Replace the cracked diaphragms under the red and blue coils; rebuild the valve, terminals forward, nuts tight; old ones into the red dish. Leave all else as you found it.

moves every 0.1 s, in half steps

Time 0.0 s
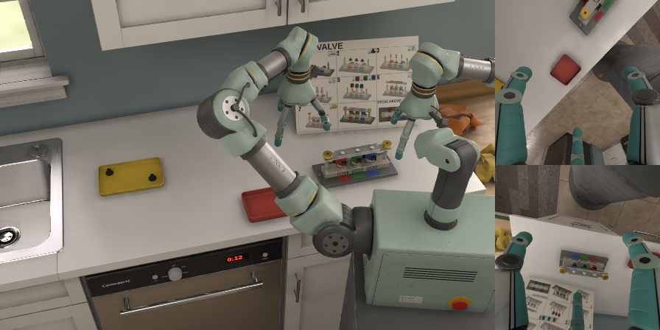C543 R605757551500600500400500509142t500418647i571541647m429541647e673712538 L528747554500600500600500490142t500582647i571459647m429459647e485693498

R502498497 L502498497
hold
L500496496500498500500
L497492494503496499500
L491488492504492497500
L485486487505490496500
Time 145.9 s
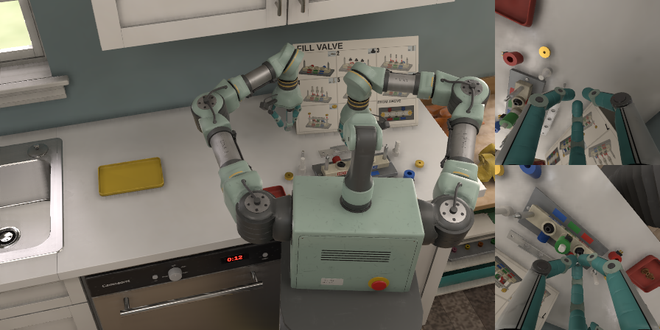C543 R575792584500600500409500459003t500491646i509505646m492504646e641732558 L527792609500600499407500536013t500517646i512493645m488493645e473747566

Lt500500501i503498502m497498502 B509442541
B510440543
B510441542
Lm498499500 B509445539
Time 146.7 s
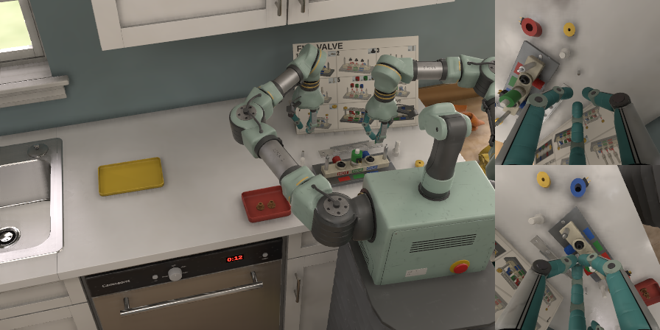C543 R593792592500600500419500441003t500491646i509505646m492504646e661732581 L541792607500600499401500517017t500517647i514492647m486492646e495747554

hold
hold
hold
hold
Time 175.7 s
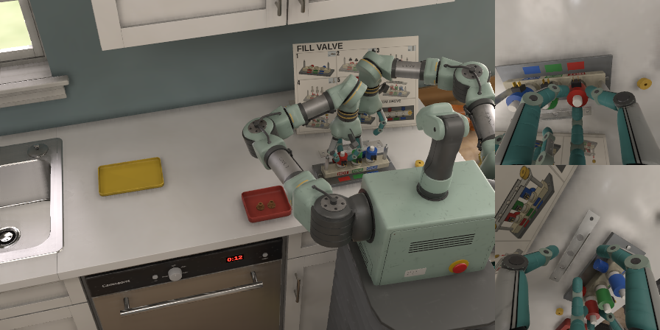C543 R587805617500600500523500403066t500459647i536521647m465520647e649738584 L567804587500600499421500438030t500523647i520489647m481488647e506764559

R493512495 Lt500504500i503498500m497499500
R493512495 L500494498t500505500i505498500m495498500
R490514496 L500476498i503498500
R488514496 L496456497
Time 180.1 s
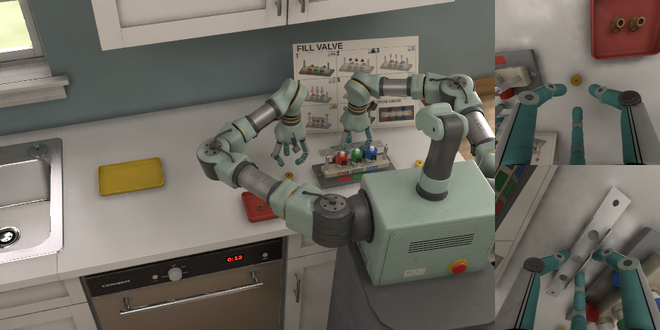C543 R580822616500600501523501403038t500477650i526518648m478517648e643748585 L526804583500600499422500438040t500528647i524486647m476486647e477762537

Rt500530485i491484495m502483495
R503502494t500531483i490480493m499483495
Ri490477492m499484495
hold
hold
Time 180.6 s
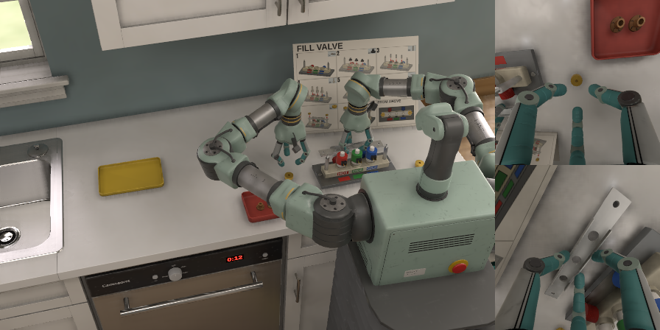C543 R580822616500600500523501403038t500478649i525518647m476518646e643748585 L527804583500600499422500438040t500528647i524486647m476486647e477762537

R503480494m498494501 L503504496t500499500i499500500m501501500
R503458492m498491502 L503510496
R503422484m497486502 L503518496
R501396470500498500500t500523488m498483500 L505520497
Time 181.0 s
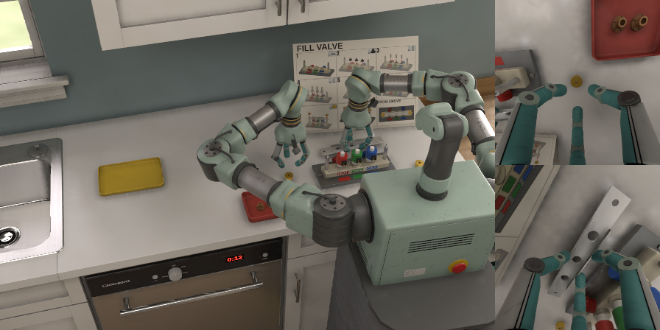C543 R580816615500600500523500403039t500479649i525518647m476520648e644745584 L527806583500600499422500438038t500527647i523486647m477487647e477763537

R500384439t500519491m499482498 L505524497
R498386413t500518491m500482495 L505528497
R499410392500498500500 L505528497
R500438389 L505526497
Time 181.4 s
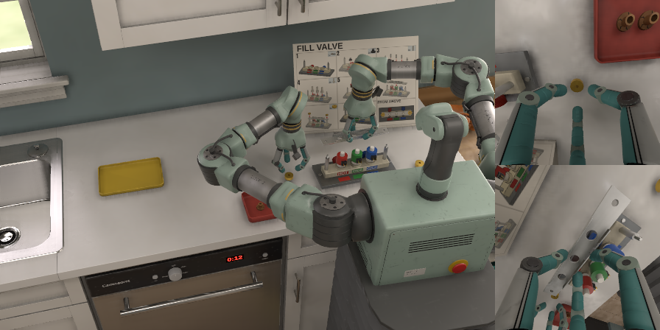C543 R580797602500600500524501403038t500474649i524515646m476514647e648731582 L527811583500600499422500438038t500527647i523486647m477487647e477767536

R501472405498498500500 L503522496
R501492429498498500500 L502518498
R503502460
L502504498
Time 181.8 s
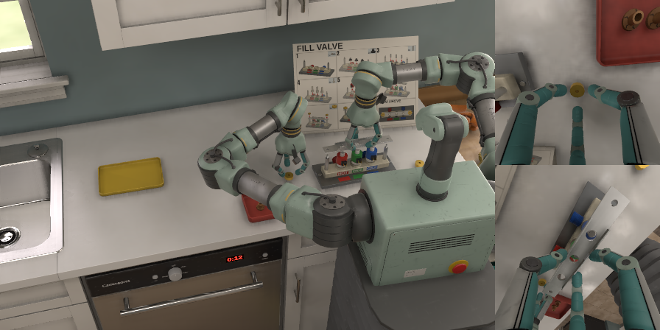C543 R580795589500600500525500403038t500474649i524514646m476513647e649729581 L527815583500600499422500438038t500527647i523486647m477487647e477769536

hold
hold
hold
R503500494504498501500 L502508500
R504504490508498503500 L502520500502500500500
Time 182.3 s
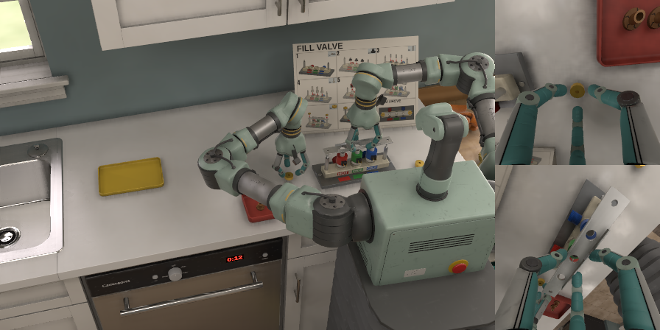C543 R580795588500600500526500403038t500474649i524514646m476513647e650729581 L527816583500600499422500438038t500527647i523486647m477487647e477769536

R504510490508498503500 L504528501
R503516494 L504526499
R503520496
R502520498 L502506498
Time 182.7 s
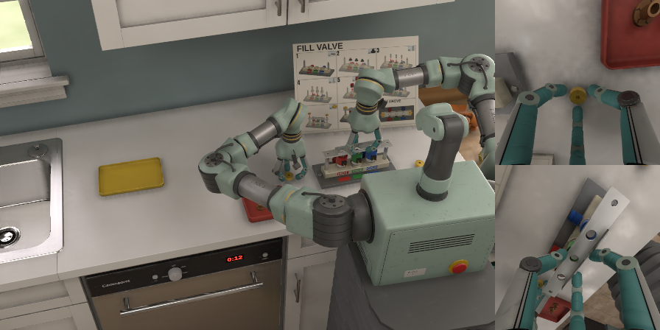C543 R580797587499600503527504404038t500474649i524514646m476513647e650731582 L527820583500600500422500438038t500527647i523486647m477487647e477773535

R502516498
R502512498
R503508496
R503502496
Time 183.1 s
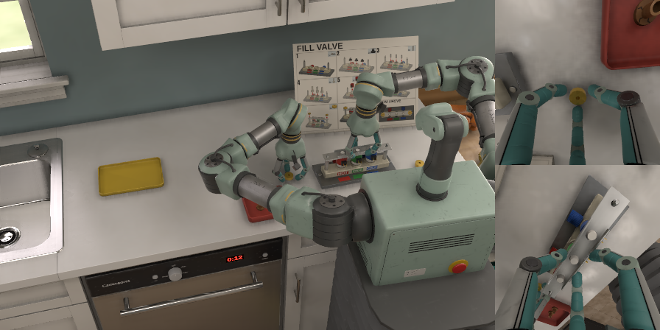C543 R580801588499600503527504404038t500474649i524514646m476513647e650732582 L527821583500600500422500438038t500527647i523486647m477487647e477773535

hold
hold
hold
Rt500512496i494493497m500501500 L502498498t500495500i496503500m505503500
R502498498t500499500i499500500m500500501
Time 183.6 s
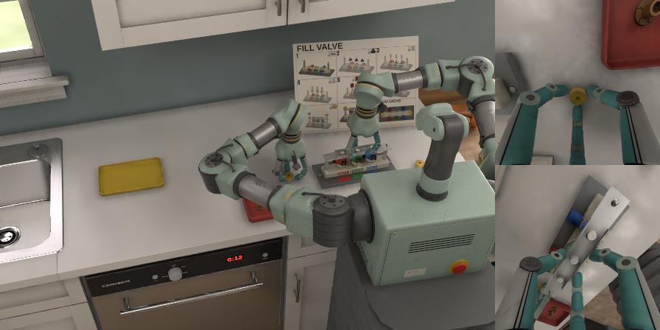C543 R580801587498600504527504404039t500474649i523515646m476514647e650732582 L527821583500600500422500438033t500525647i522487647m479488647e477773535

Rt500498500i501500500m499500500 L502498498t500495500i495503500m505503500
Rt500497500i503500500m497500500 L502498498t500495500i495503500m505503500
Rt500497500i504501500m496501500 Lt500495500i495503500m505503500
R502494498t500491498i508503500m492503500 L502496498t500494500i495503500m501500500
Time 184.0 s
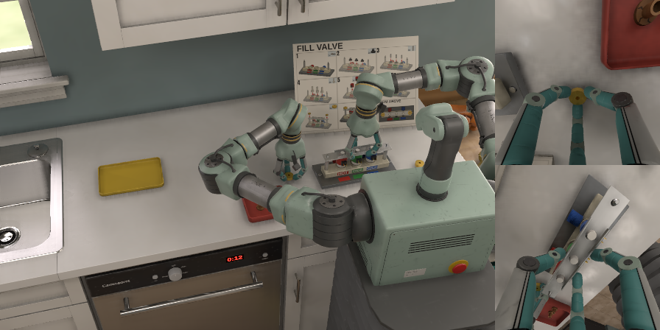C543 R580801587499600503527504404046t500469649i526517647m473515647e650732582 L527821583500600500422500438024t500520647i517490647m483490648e477773535

R504476499t500485498i517508500m486508500 L502482498t500496498i495503497m505503497
R508454499500492500500t500490498i513506500m490506500 L502466498t500490495i488507493m513508493
R528436503500468500500i506503500m496503500 L507448497t500488494i485509491m517510491
R552434504500438498500t500501499i498499500m501500499 L512436498500502500500
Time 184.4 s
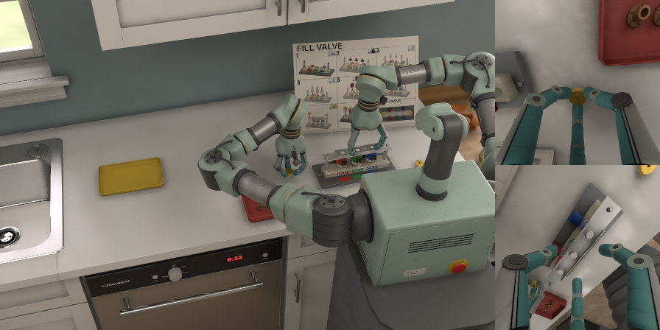C543 R582794588499600503537503407070t500458647i539522647m463521647e652728581 L527816583500600500422500438021t500519647i516491646m484490647e477770536

R589448511500406498500 L523426498m515509492
R621470514501384496500 L535420500500504500500
R643498519499372496500 L551420500
R649522520499368496500 L567422501
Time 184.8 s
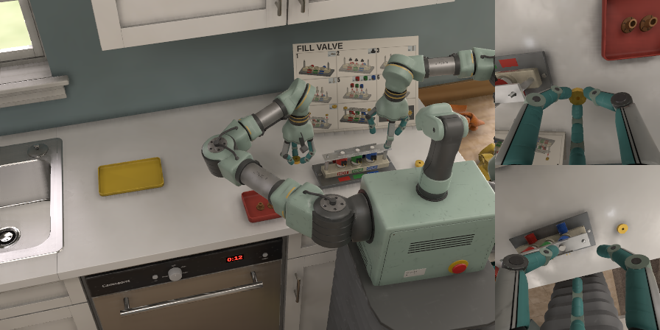C543 R603789591499600502588502452066t500459647i536521647m464520646e670723577 L534802583500600500421500439021t500519647i516491646m484490647e480762540

R647548520499366496500 L579434501500502500500
R639570517499364496500 L585446500498504500500
R619586513499362496500 L582460497
R594596509499364496500 L575472498
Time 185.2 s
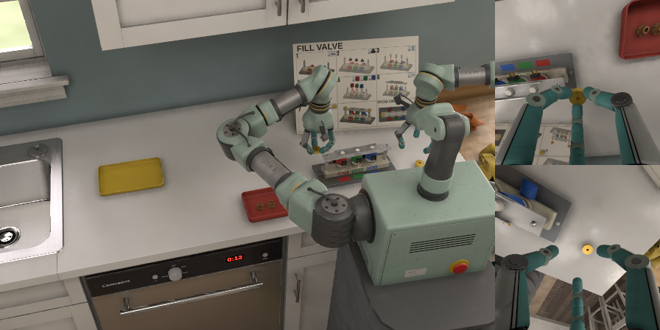C543 R626802594499600500595500531066t500459647i536521647m464520646e690728572 L548794584500600499420500441021t500519647i516491646m484490647e489756549

R560592506498384498500 L561482498500502500500
R532578503500412498500 L547490500
R512550500500448498500 L529494499
R502522498500474500500
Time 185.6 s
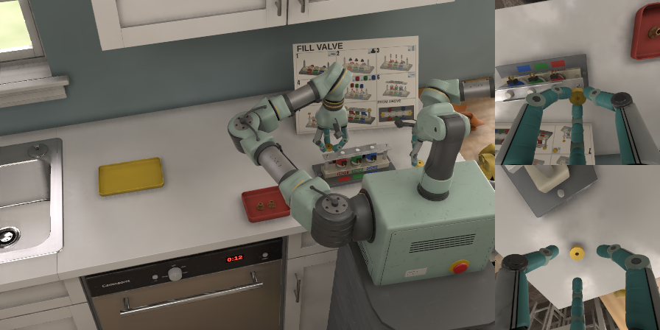C543 R632815595500600500568500573066t500459647i536521647m464520646e695735572 L556792584500600499419499441021t500519647i516490646m484490647e496754554

R499504496500492500500
Lt500488494i487509493m514510492
hold
hold
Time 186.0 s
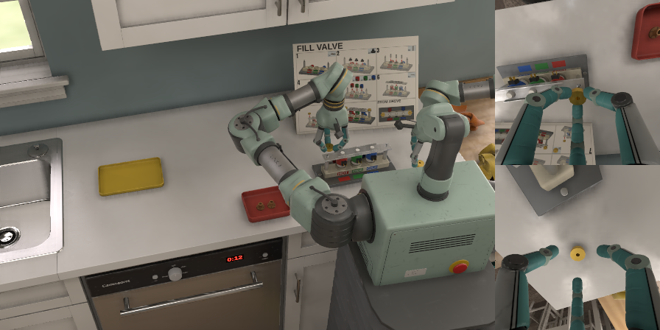C543 R632815595500600500567500574066t500459647i536521647m464520646e695735572 L556792584500600499419500441021t500519646i516491646m484491647e497754554

hold
R498496500 L498498498
R496496499 L496498497
hold
hold
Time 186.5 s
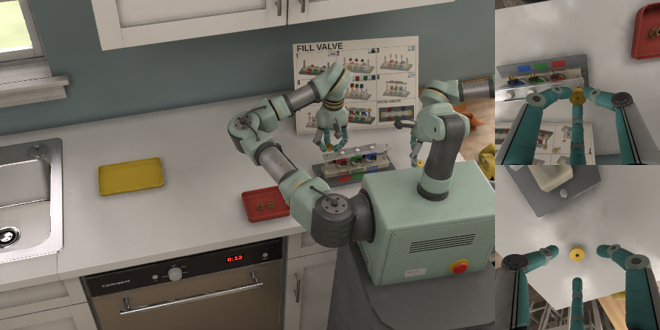C543 R632815595500600500567500574066t500459647i536521647m464520646e695735572 L556792584500600499419500441021t500519646i516491646m484491647e496755554

hold
R501500496t500503500i498499500m502499500
Rt500511500i490494500m509495500
R499502496t500512500i489494500m510494500
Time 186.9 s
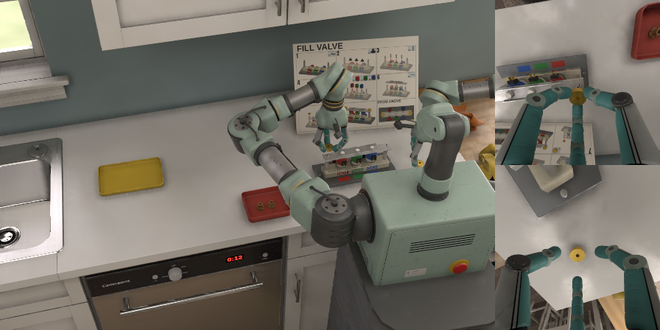C543 R632816595500600500567500574060t500463647i533519647m467519646e695735572 L556792584500600499419500441021t500519646i516491646m484491647e496755554

R498502498t500507500i490494500m510495500
R498504498t500505499i494496498m506497499
Rt500503500i497498500m502499500
R500502498t500505499i495497499m504497499
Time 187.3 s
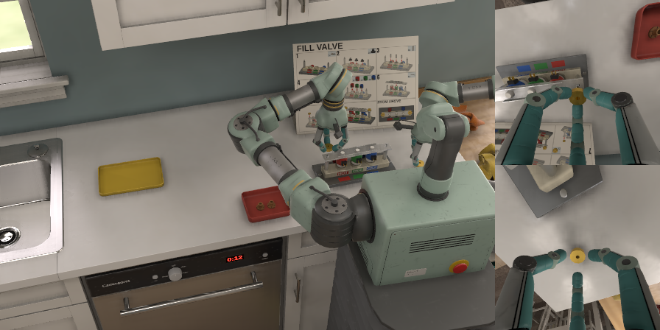C543 R632817595500600500567500574039t500473646i523513646m476514646e695736572 L556792584500600499419500441021t500519646i516491646m484491647e496755554

R500502498t500510497i488493496m511493496
R498504498t500503499i497498499m503498499
R498504498t500497501i504502501m497502501
R499508496m494504503
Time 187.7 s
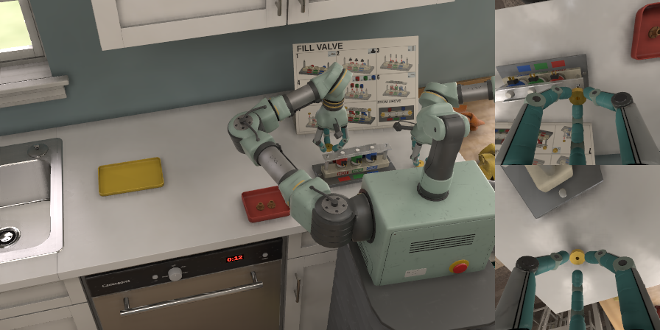C543 R631818595500600500567500574032t500475646i520511645m479512645e695736573 L556792584500600499419500441021t500519646i516491646m484491647e496755554

R501514496i505503502
R501516496
R500516498 Li488510493
hold
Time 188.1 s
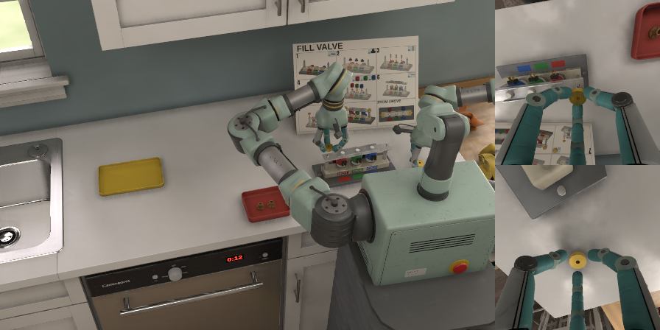C543 R632821595500600500567500574037t500473646i523513647m477514647e694738573 L556792584500600499419500441021t500519646i516491646m484491647e496755554

hold
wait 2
Rt500504500i495497500m504497500
R500500498 L498500498500498500500
Rt500505500i495497500m505497500 L498502498500494500500
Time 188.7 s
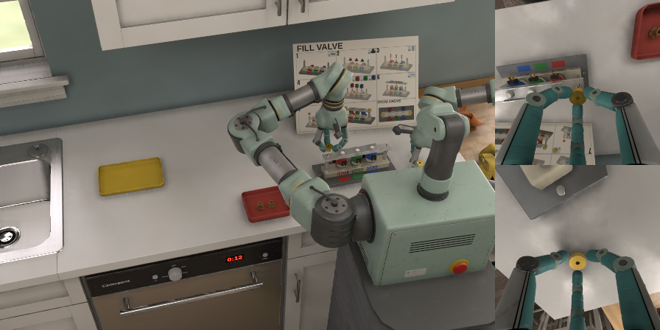C543 R632821595500600500567500574031t500476646i520511647m479512647e694739573 L556792584500600499419500441021t500519646i516491646m484491646e496755554

Rt500504500i495497500m505497500 L498502498500490500500
Rt500504500i495497500m505498500 L500502498500488500500i487509493m513510493
R499494496500498500500t500505500i497499500m505497500 L501502496500488500500
R499476496500494500500t500503499i495497498m505498498 L501504496500488500500
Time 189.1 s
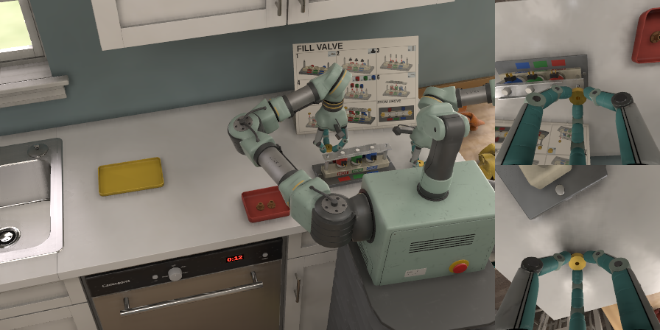C543 R632821595500600500567500574024t500480647i517510648m483510648e694739573 L556793584500600499423500436021t500519646i516491646m484491646e496756554

R496454497500486500500t500508496i487493493m512493493 L501504496500488500500
R484422497502462500500t500513493i481489488m519489488 L500504498502488500500
R468400497500438500500t500511495i484492491m514492492 L498502498502486500500
R436390496500418500500i485493492 L498502498500486500500
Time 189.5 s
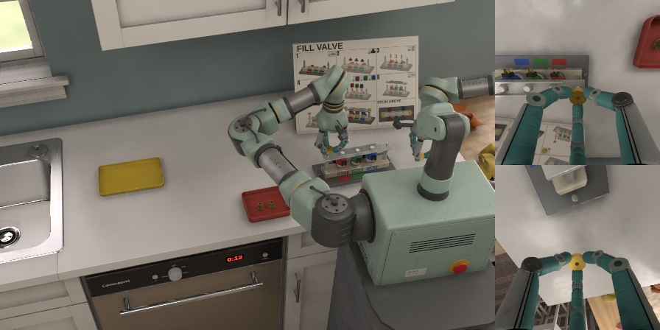C543 R630813595500600500556500583021t500481646i516508646m484509646e693732572 L556794584500600500428500431021t500519646i516491646m484491647e496757554

R408394495500410498500t500511495i485492492m515491491 L498502498500488500500
R387418496500406498500t500512494i483491491m518490490 L498504498500488500500
R383448495500408500500t500514493i481490489m520489488 L498502498500488500500
R401480496498420500500t500515493i480490489 L498502498
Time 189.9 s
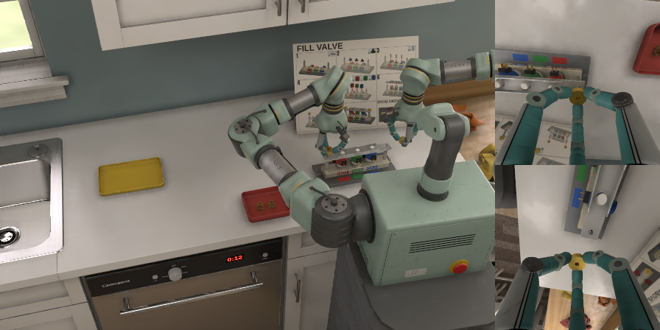C543 R612796595501600500498500600021t500481646i516508646m484509646e678721575 L556795584500600500434500425021t500519646i516491646m484491647e497758554

R428500496500436500500t500512494i483491491m517490490 L500500498500494500500
R462506496500462500500t500509496i486493493m514492492
hold
R498498498500496502500
